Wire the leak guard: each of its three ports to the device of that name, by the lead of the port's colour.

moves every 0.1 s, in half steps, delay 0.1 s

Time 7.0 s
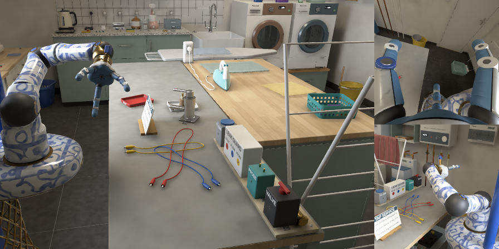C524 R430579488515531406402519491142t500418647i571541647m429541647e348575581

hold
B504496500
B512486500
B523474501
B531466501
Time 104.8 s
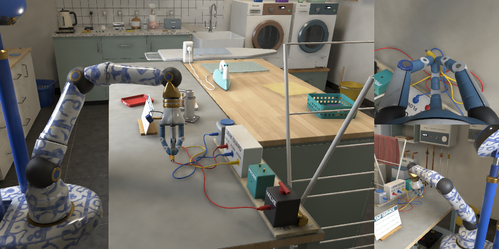C524 R487635496507593464482537591004t500484646i508500647m494500647e403583532

R547498452496446498500e510502499
R547500450496446496500e512502497
R547502450496446496500e512502493
R547502450494446494500e515500489
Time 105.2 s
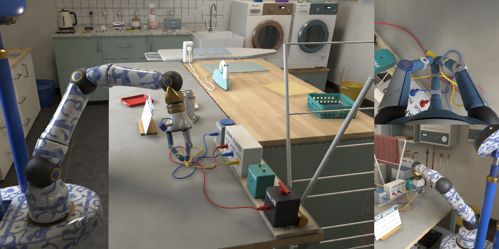C524 R497635486522592467449540576004t500484646i508500647m494500647e406583531

R549502450494446492500e517498485
R549502452494446492500e517494481
R549504450495448490500e518488469
R551506451495446490500
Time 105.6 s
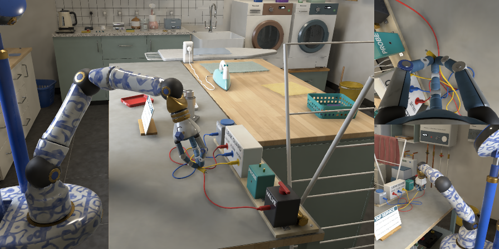C524 R507635477535590473428545554004t500484646i508500647m494500647e410583528

R549506452495446488500
R550506455497446486500
R550508457499448486500
R554510457499446486500
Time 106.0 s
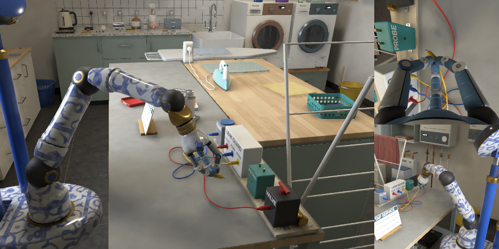C524 R518636468550586487417552522004t500484646i508500647m494500647e413578515

R556512461499446484500
R556512465501448484500
R547512476503458486500
R535512488505470490500
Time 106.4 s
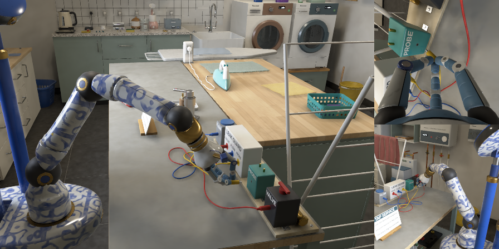C524 R530639460559580508421560488004t500484646i508500647m494500647e424579497

R518506499502484494500
R506502500
R500500502502500498500
hold
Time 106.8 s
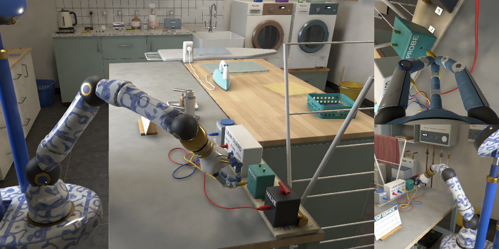C524 R532640460561578513423562483004t500484646i508500647m494500647e426580494

hold
R512494507498500508500
R519492513497500514500
R519498513497500512500
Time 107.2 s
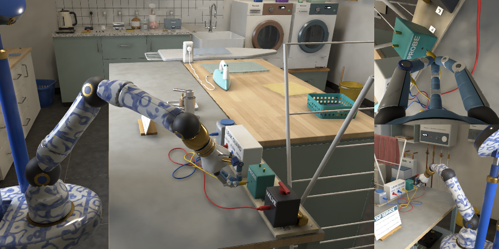C524 R535639461557581512421558483004t500484646i508500647m494500647e429582495

R512502507
R510504507
R510502507
R508500504
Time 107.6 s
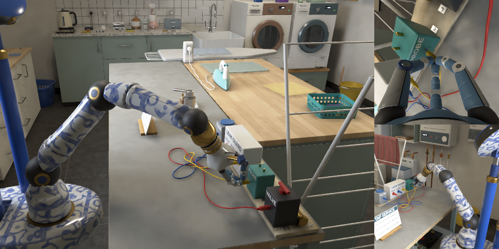C524 R537640463555583512419556483004t500484646i507501647m494501648e431584495

hold
hold
hold
hold
hold
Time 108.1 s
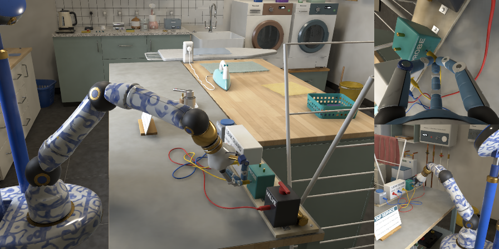C524 R537640463555583512419556483004t500484646i507502647m494501648e432584495

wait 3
R504498500
R506496498
R512496501
R518496503
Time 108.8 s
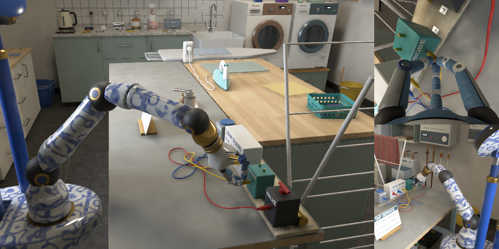C524 R537639462555583512419556483004t500484646i507503648m494502648e432585495

R524496505
R526496505
R528498507
R528498509
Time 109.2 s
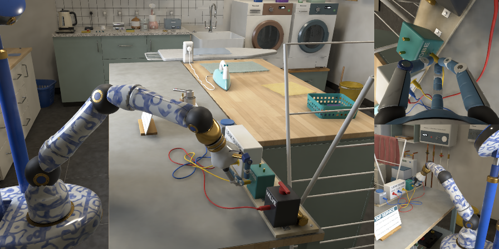C524 R540638462554583512419556483011t500484646i507510649m493510649e435587494

R526502509
R522506507
Ri489496495m512492494
Ri490498495m512495494
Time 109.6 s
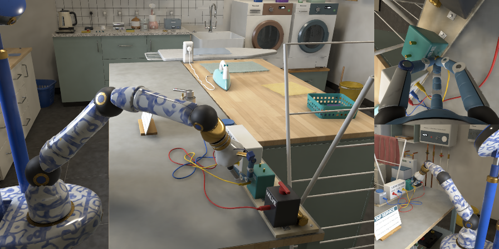C524 R543638464555583512419556483000t500488645i505500646m494503648e436588494

hold
hold
hold
R494508498t500496503i508508501m492506499
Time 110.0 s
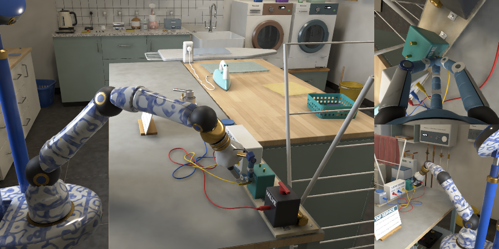C524 R543638464556582512420557483000t500488644i505500646m494502648e436588494

R482510495500500500500t500493503i510509501m490507499
R470506490502500492500t500493502i510509501
R462498490503500484500t500497500i510509502
R460488490505500478500t500500499i504503500
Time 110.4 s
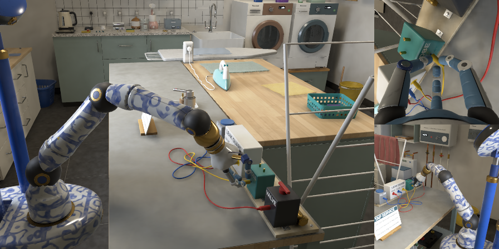C524 R538639462561578513423562484019t500481647i515508647m485508647e429582494

R466486492505500480500i501501500
R480490493503500488500t500501500
R492496498i499499500
hold
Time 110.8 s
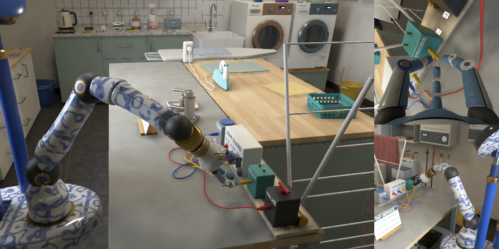C524 R533637461568572515430570485020t500482647i516509647m485509647e422577493

hold
R506506502500500498500
R514514505
R516518505500500498500
R516516503500500496500
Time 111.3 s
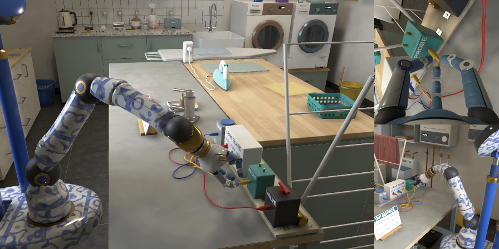C524 R534638461568571515430570485020t500482647i516509646m485509647e423578493

R514514503
R514512503500500496500
R510506503
hold
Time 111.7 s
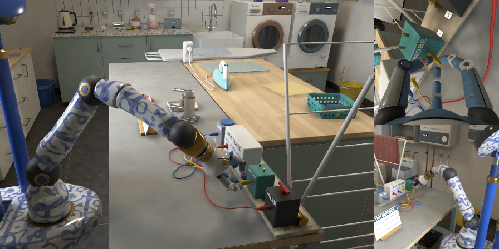C524 R538641462570570515432572485020t500482647i516509646m484509647e425579493

Rm501500500
hold
Ri491495500m509495500
Ri485492495m515492495
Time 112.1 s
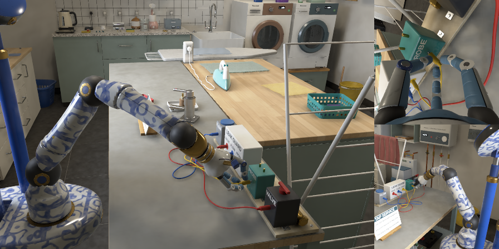C524 R538641462570569515432572485019t500482647i515508647m485508647e425579493

hold
Ri486493492m511494493
Ri479491486m518492488
hold
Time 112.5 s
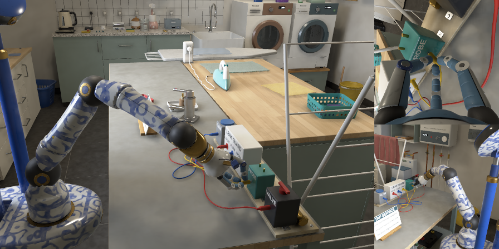C524 R538641462570569515432572485009t500482647i509503646m491503646e425579493

Ri481493488m517495490
Ri482495489m517497490
hold
Rm517498491
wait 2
R504498500
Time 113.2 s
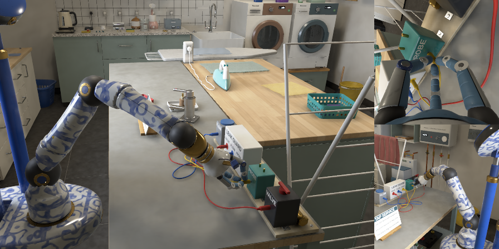C524 R538641462570569515432572485008t500482647i508501645m491501645e425579493

R506498500
R512496503
R520496507
R526498507
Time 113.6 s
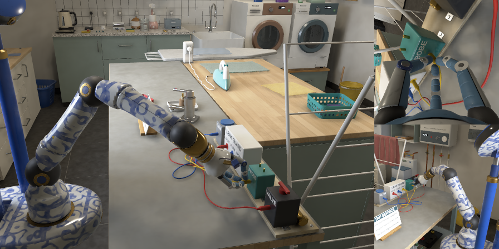C524 R538640462570570515432572485008t500482647i508503645m491503645e426580493

R530500510
R532502510502500500500
R530500510
R528504509
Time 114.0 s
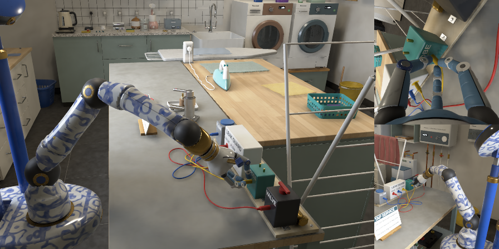C524 R541639462570570515431571485012t500482647i507508645m490509646e428581493

hold
R524508509
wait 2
R512510507i509501502m495498501
R500510504i511501502m494498501
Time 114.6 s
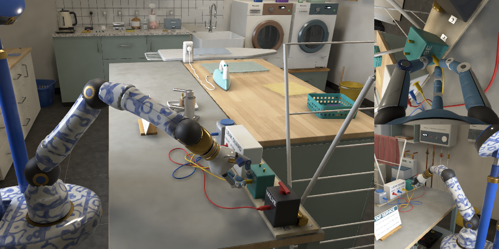C524 R541639462570570515431571486014t500482647i507510645m489510646e428582493

R488508501i512501502m493498501
R472500497i509499501m494498500
R460482492i502499500m499500500
R462474492i498499500m501501500
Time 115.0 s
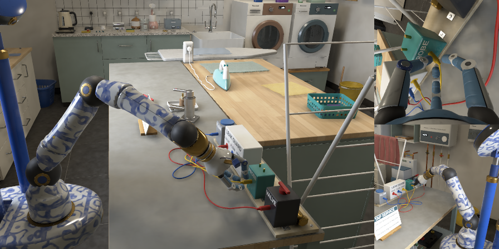C524 R537640462570569516432572486023t500482647i519510647m482508647e426579493

R476482493i496499500m502501500
hold
Ri498500500m501500500
hold
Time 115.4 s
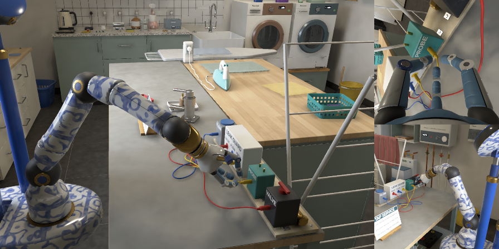C524 R533637461570569515432572486020t500482647i516509647m484509647e421576492

R498496500t500498500i502501500m498501500
R488486497t500492500i507504500m493504500
R474474495t500488500i511506500m490506500
R458456492
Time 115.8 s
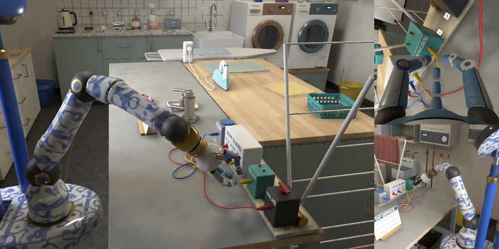C524 R531634461570569515432572486032t500475647i521512647m479512647e418575492

R450440489
R446426489
R448420489498500500500m499501500
R460418492
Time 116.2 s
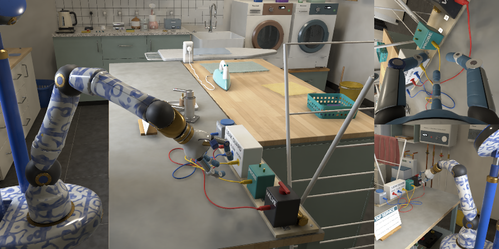C524 R520620458571569515432572485044t500470647i526515647m474515647e406569490

R472426495
R486444495
R494460498
R498480500
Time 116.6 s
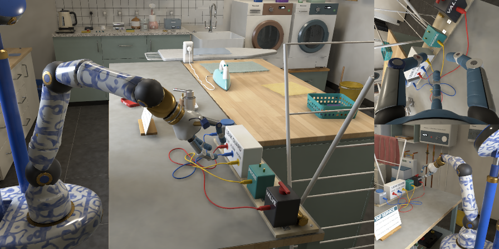C524 R516607457571569515432572485044t500470647i526515647m474515647e401567489

R500492500
hold
hold
hold
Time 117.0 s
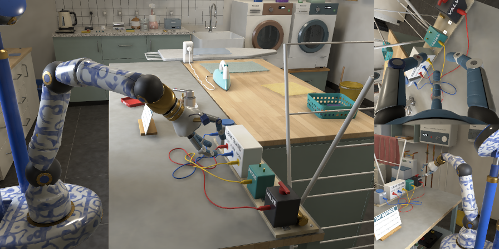C524 R516606457570569515432572485044t500470647i526515647m474515647e401567488

hold
hold
hold
hold
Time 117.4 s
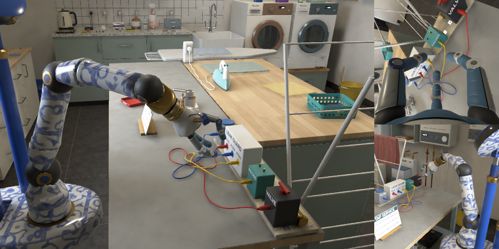C524 R516606457571569515432572485044t500470647i526515647m474515647e401567488

hold
hold
hold
hold
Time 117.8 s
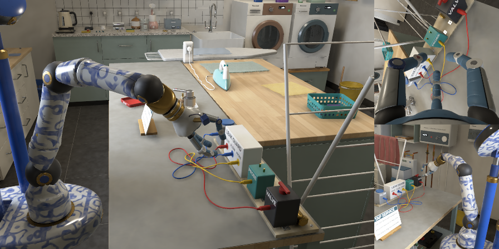C524 R516606457571569515432572485044t500470647i526515647m474515647e401567488

done
